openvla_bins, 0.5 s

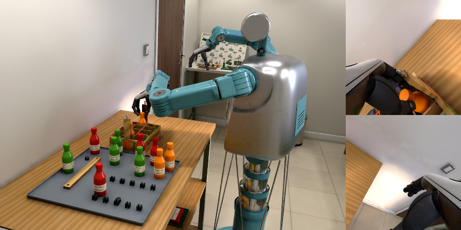R 152 -284 1837, -4 94 33, -83 -22 51, 96, tips 15 -12 123, 21 106 124, 4 106 125. L -156 -9 1608, -4 95 32, 92 15 -35, 25, tips 15 -27 125, 22 -66 125, 4 -67 126. Base. Camera 664, 4 -94 -33

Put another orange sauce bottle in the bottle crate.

128 128 128 128 128 128 255 128 128 128 128 128 128 128 128 128 128 121 125 128 128 128 88 128 128 128 128 128 128 128 127 128 128 128 128
